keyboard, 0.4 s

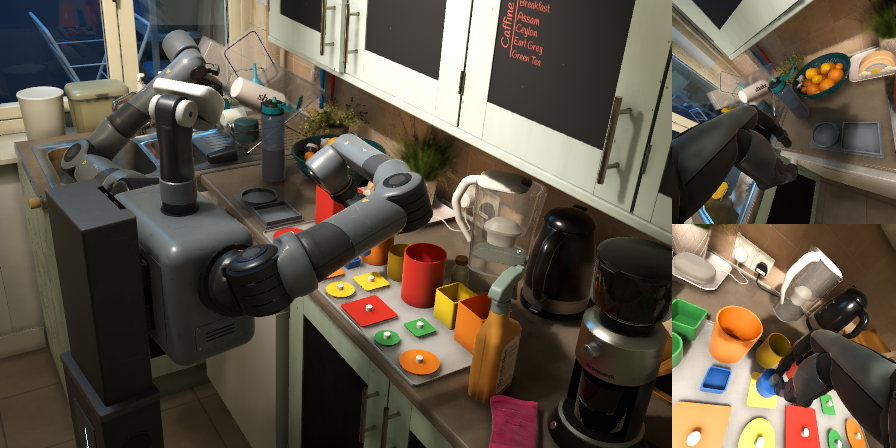R 99 797 1499, 0 100 -1, 99 0 15, 0, tips 15 36 123, 24 57 125, 6 45 64, -14 43 57. L -308 610 1820, 0 100 0, -31 0 -95, 14, tips 17 -25 123, 25 -67 125, 6 -44 75, -13 -40 67. Base. Camera 1826, 2 45 89, 100 -4 0

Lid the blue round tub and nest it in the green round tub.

R> a28 f4 w86 q16
